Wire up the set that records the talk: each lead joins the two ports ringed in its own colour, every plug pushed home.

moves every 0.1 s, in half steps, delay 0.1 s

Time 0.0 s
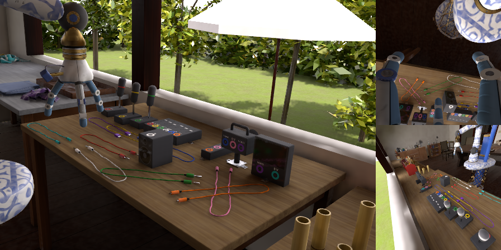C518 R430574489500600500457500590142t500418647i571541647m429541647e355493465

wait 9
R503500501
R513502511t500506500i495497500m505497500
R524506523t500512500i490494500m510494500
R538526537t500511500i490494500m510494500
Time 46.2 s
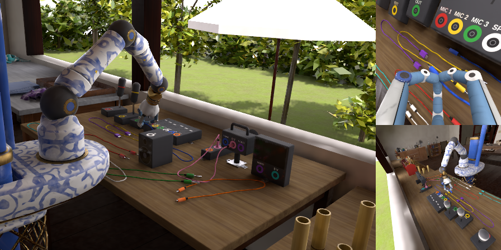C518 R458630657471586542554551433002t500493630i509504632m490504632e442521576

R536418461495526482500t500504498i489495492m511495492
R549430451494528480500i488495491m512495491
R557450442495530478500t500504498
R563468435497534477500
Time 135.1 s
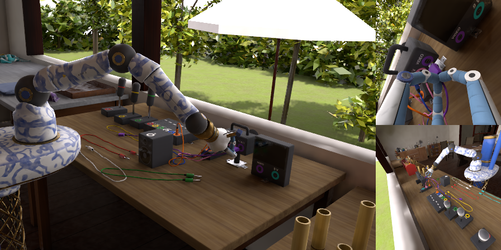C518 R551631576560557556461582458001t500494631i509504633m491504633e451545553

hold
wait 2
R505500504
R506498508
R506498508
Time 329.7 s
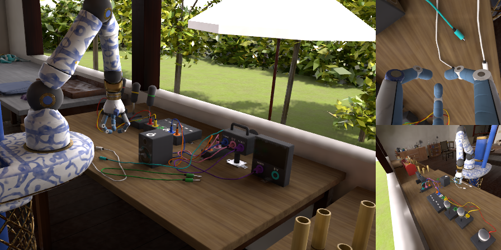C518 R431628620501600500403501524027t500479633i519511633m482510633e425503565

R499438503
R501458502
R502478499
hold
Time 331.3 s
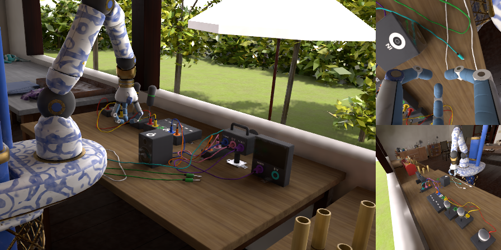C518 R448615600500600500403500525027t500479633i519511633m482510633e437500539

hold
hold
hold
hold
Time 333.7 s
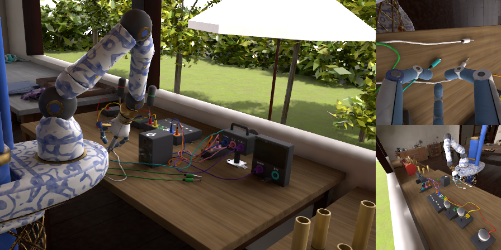C518 R429642595454585526504472596027t500479633i519511633m482510633e468520538

R494532497
R497518499
hold
hold
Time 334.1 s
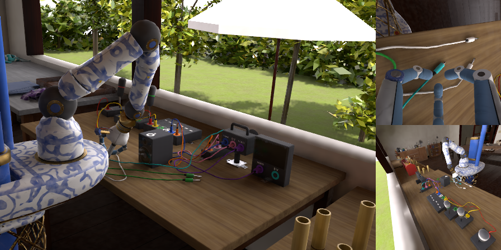C518 R427647595452584527507473596027t500479633i519511633m482510633e471525539

hold
R500500500
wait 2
R496506502500496500500
R492514506500492500500
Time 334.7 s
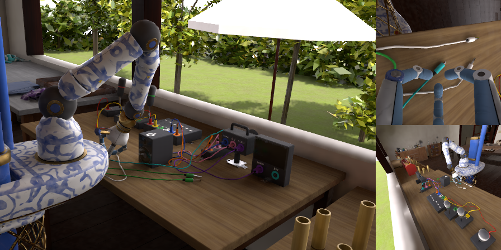C518 R427648595452584526505473596027t500479633i519511633m482510633e471525540

R489518508500488500500
R490518507500488500500
R493518504500492500500
R496516502502496499500
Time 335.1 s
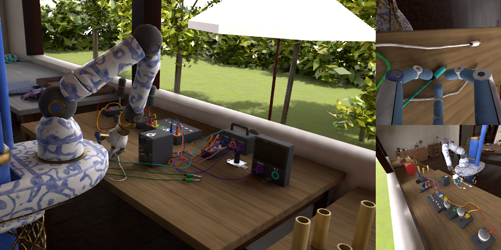C518 R425652597450584523498473596027t500479633i519511633m482510633e472529545

R498514501
R498514501
Rm499500500
R499510503500500500500
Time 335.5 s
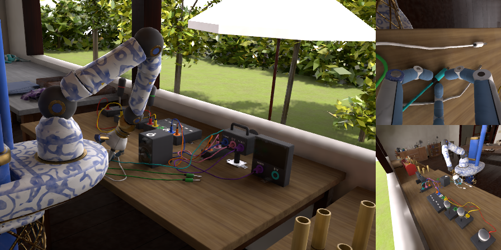C518 R425653597451584522497473596026t500480631i519511633m483511632e473530546

Rt500498502
Rm497499501
hold
Rt500497502
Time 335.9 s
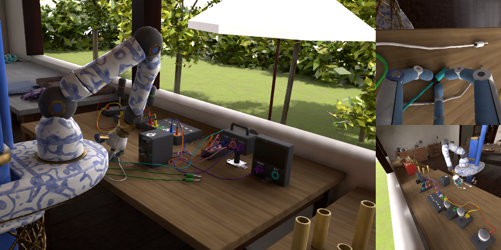C518 R425653597451584521497474597026t500480631i519511633m483511632e472530547

R498506501t500501502i498498500m500498501
Rt500504501i496497500m503497501
Rt500505501
Ri495498500m504497500
Rt500504500i495498500m504497500
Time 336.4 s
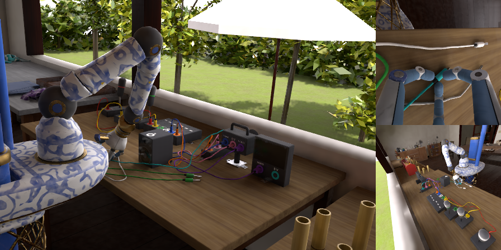C518 R425654596451584521497474596017t500484632i515508633m486509633e472530547

Rt500504500i495498500m504497500
Rt500504500i498499500m504497500
R499506503t500504500i500499500m500499500
Rt500504501
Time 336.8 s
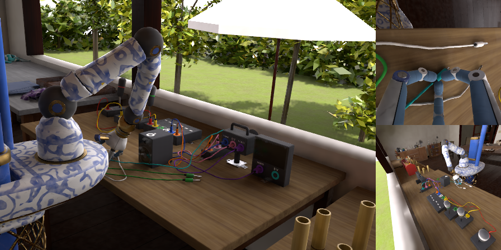C518 R425654597450584522497473596011t500488633i513507633m489507633e473530547

Rt500501499i496498498m503498498
R498502501t500502498i494497497m505496497
R498492501
R498480501t500502498i497499499
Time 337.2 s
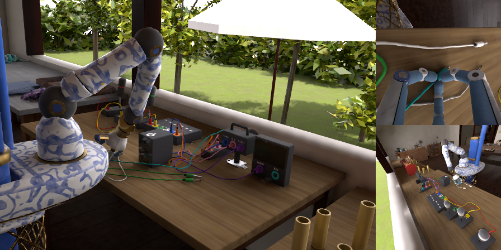C518 R425653597450584522497473596006t500489632i509505630m491506632e473530546

R500468500t500503498i497498499m505497497
R500464500t500504497m505496496
R500468500i497498499m506496496
R500476500t500505497i496498498m507495495
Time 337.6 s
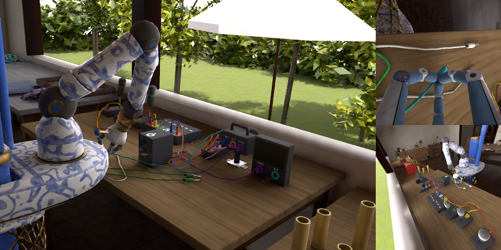C518 R425646597451584522497473596004t500489632i507504630m492506632e469524543

R500486500
Rt500505497
Ri497499499m507494495
Rt500505497
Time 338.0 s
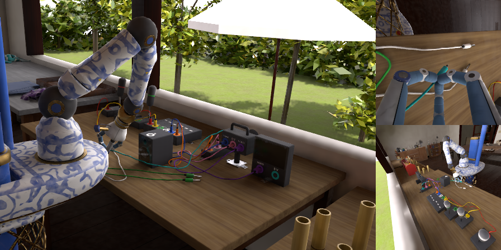C518 R425644597450584522497473596002t500490632i506503629m492506632e468522542

R502498499
R506482494
R511460492499502498500
R525442482498506496500
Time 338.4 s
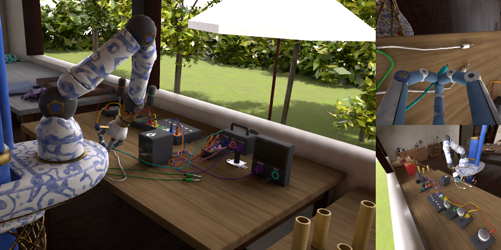C518 R426640596451584522498473596002t500490632i506503629m492506633e465518539

R538430473496510497500t500506497i496498498m508494494
R547424466495512496500t500507496i495497497m509493493
R553422463494514494500t500508495i494497496m510493492
R556420461494516492500t500509494i494496495m511492491
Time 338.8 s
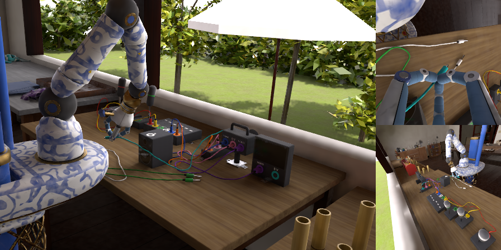C518 R436624589457587524505476597002t500490632i505503630m492506633e450504527

R555422459494516492500
R555422459495518491500
R556420461495518491500
R556420461494520492500
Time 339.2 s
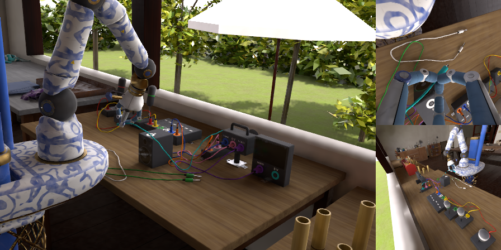C518 R449606580467591525517479596002t500490633i505503630m492506633e425494524

R558422460495522491500
R557420458494522489500
R555420459494524489500
R555420459496526488500
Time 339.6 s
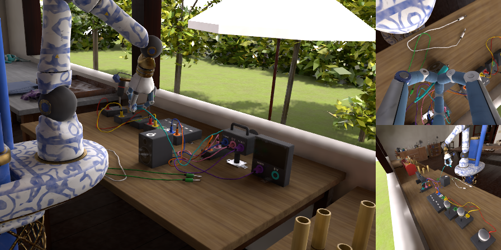C518 R462589571479594527532481593002t500490633i505503630m492506633e407493530

R557422458496526488500
R557422458496526488500
R557422458498528488500
R555422459499528489500
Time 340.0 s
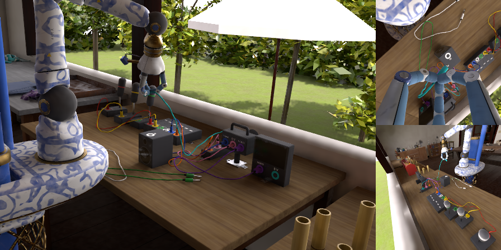C518 R475572562493596528549479585001t500490633i505503630m492506633e400493533

R558420460501528488500
R560422459500528487500
R561426456501528486500
R569438456504530486500
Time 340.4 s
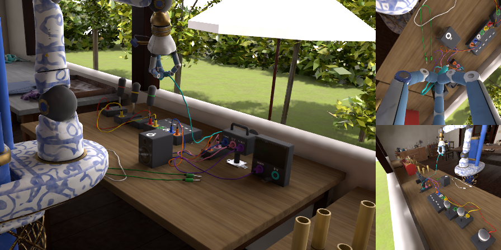C518 R488554554508596528563473573001t500490633i505503630m492506633e401493532

R579458458504530486500
R584500466504530486500
R583538476506528486500
R574566485506528486500
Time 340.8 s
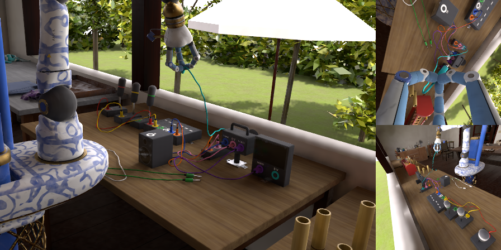C518 R506553546523593528575465556001t500490633i505503630m492506633e410492526

R564580493506528486500
R562586496508528485500
R562588496509528486500
R559586496510526485500
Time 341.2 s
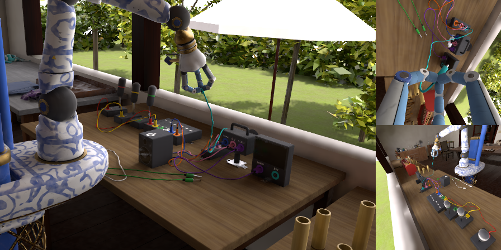C518 R521572545537589527581455537001t500490633i505503630m492506633e419493521

R559586496510526485500e556514461
R559586496510526485500
R559586496510524485500
R558588498511522487500
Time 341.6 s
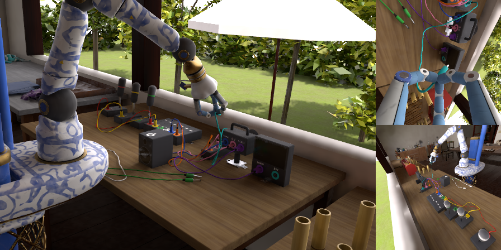C518 R534590544551582526581444517001t500491633i505503630m492506633e434497513

R558590498511522487500
R559590496511520487500
R557588497511518487500
R557588497510518488500
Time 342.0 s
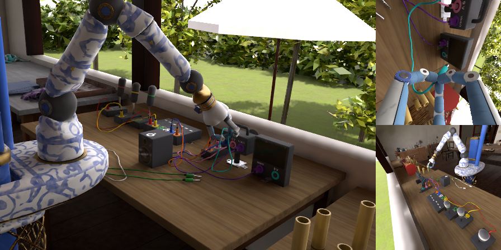C518 R548609543561575525578437500001t500491633i505503630m492506633e452507509

R559588496510518488500
R559588496510516490500
R559588496510514490500
R561588499510514490500
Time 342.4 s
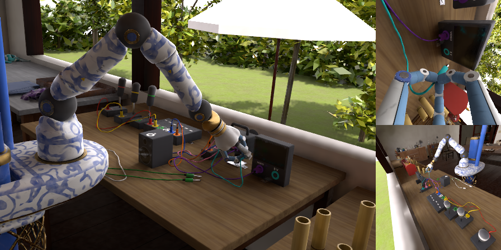C518 R562628542569569522572432485001t500491633i505503630m492507633e470524506

R560584502509512491500
R559574509507510492500
R558560514506508494500
R547540520
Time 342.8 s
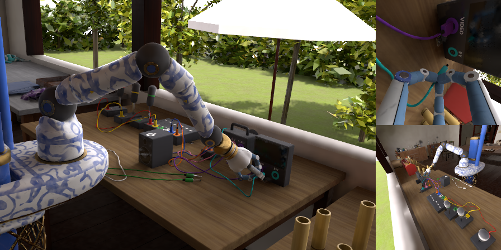C518 R575644544574564521567430475001t500491632i505503630m492507633e482542507

R531518520501500497500
R516506512
R505504504t500507495i495497496m510492492
Rt500506496i496498498m508493493
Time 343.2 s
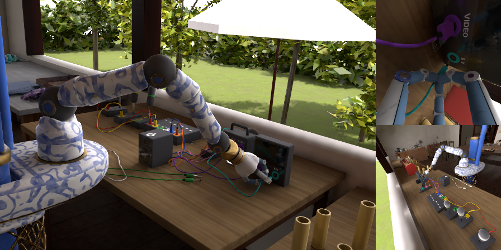C518 R580646547575563521566429475001t500491633i505503630m492507633e484547509

hold
hold
hold
R504498507500502500500
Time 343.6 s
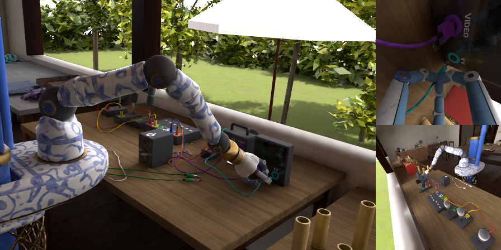C518 R580647547575563521566429475002t500490633i505503630m492506633e484547509

R507496512502504499500
R508496514
R507498512500502500500
R504498507
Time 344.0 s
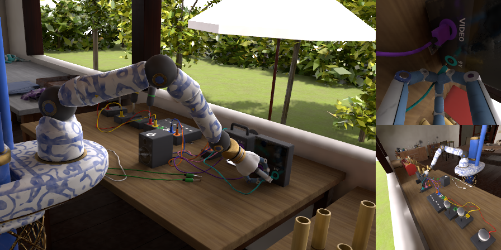C518 R581646549575563520566429473002t500490633i505503630m492506633e485547513

hold
hold
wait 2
R502498504
R504496507
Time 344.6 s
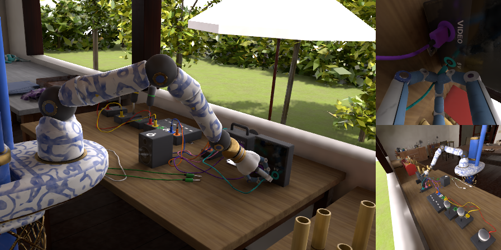C518 R581646550576563519565429473002t500490633i505503630m492506633e485547514

R506498506
hold
R504500500
R506502499
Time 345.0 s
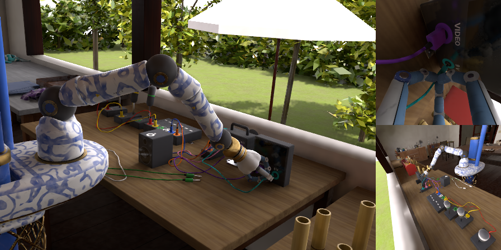C518 R582646551575563519565429473002t500490633i505503630m492506633e485547515

R506502499
R504502500
R504500503
R503498505
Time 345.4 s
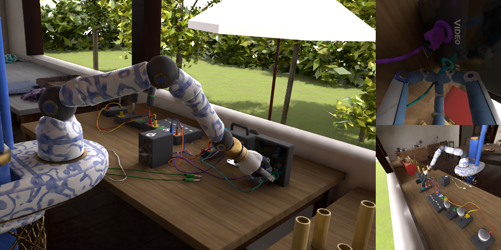C518 R584646551575563519565429473002t500490633i505503630m492506633e486548515

R504498507
R506498511t500507495i495497496m509493492
Rt500508495i494497496m511492492
Rt500509494i493496495m512492490
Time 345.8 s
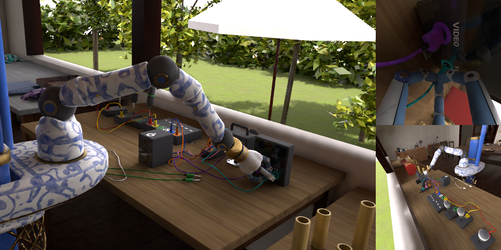C518 R584646552575563519566430473002t500490632i505503630m492506633e486548516

hold
hold
R504502503504498495500
R505504502509494491500
R507504501511490487500
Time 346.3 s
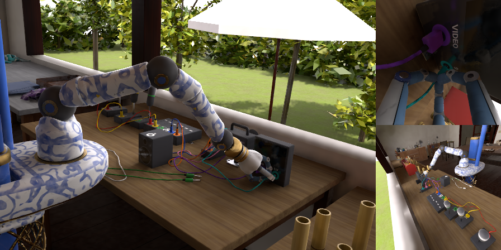C518 R584646552577561521564429472001t500490633i505503630m492506633e486551511

R505504502514486484500
R506502503516486483500
R506502503514486484500
R508500507511490487500
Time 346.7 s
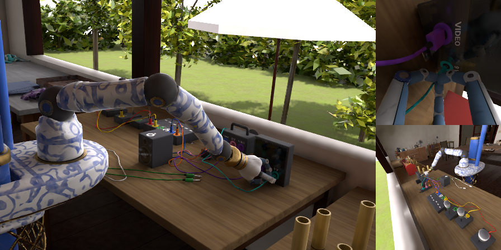C518 R585647552580549534559425470001t500490632i505503630m492506633e485563494

R512500510509494491500
R517498516
R523498522
R528498526
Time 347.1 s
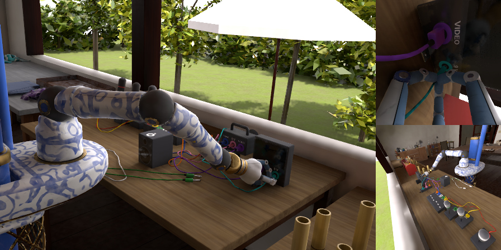C518 R586647552581543539556423469002t500490632i505502629m491506633e485568491

R528500526t500509496i495497497m512492492
R529502525t500507498i498499500m508494495
R527502524t500505500i500500502m506496498
R521502518
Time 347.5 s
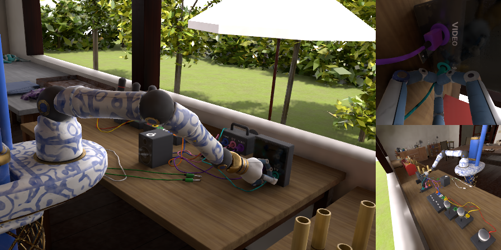C518 R586646553581543539556423469003t500489630i505502627m491506631e485568492

R513500511
R508502507
R505502504
R505502504
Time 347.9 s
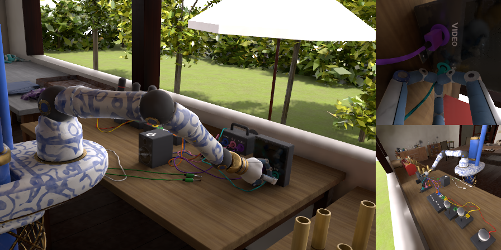C518 R586646553581543539556423469003t500490631i505503629m491506632e484568491

R506502506500498500500
hold
hold
R501502502
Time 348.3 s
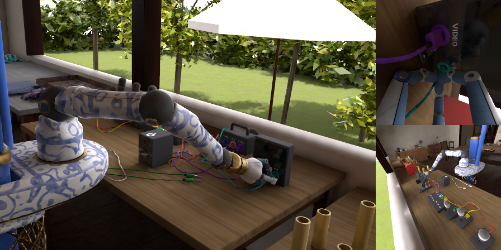C518 R586646553581543540556423469002t500490632i505503630m491506633e484568490

R496502497
R494500494t500505498i498499499m507494496
R492500493m506494495
Ri498499499m505494495
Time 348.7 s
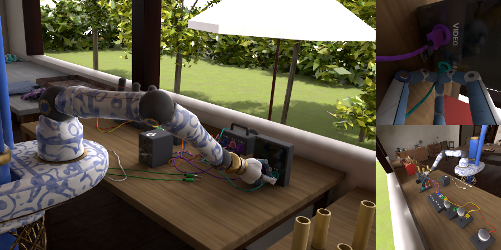C518 R585646552581543540556423469002t500491633i506504630m493507634e484568489

R495500496m505494496
R498500496500502500500t500503498i499499500
R498500496m504495496
hold
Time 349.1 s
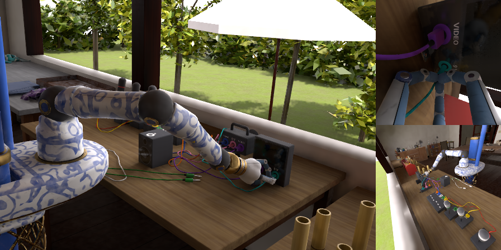C518 R584646552581543540556423469001t500491633i506503631m493507634e484568489

hold
Rt500502498i500500499m503495496
Rt500498499i503502501m499498498
Rt500494499i506504501m495500498
Rt500493500i507504502m493501499
Rm493502500
Rm496502501
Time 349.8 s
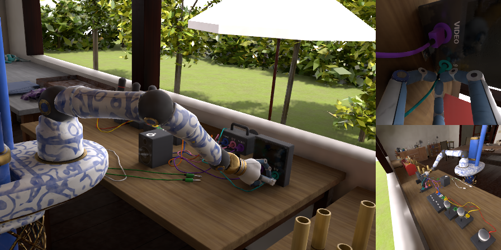C518 R584646551581543539556423469012t500486632i512507632m488507632e484567489

Rt500498500
hold
R494500497
R485500490e491504480
